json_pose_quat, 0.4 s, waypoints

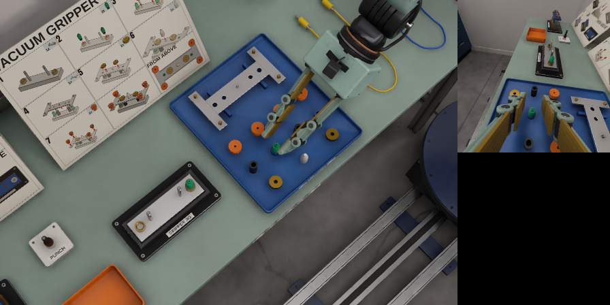R 699 -365 83, 73 -1 -68, -1 -100 0, 38. Base. Camera 1113 -64 1301, -24 -27 -93, -75 66 0
{"arm": {"position": [0.699, -0.365, 0.083], "rotation": [0.004, 0.916, -0.004, 0.400], "gripper": 0.038}, "base": [0.000, 0.000, 0.000]}

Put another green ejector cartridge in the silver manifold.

{"arm": {"position": [0.700, -0.365, 0.049], "rotation": [0.004, 0.917, -0.004, 0.400]}}
